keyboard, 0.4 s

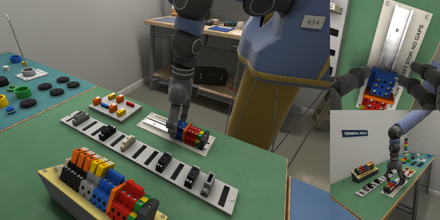R 56 380 473, -2 100 0, 30 1 95, 61, tips 0 -37 176, 15 59 178, -15 34 179. Camera 418, 3 56 83, 100 -5 0

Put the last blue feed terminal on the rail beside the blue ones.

> f1 z18 thumb 0 -23 2 index 0 -14 0 middle 0 36 4
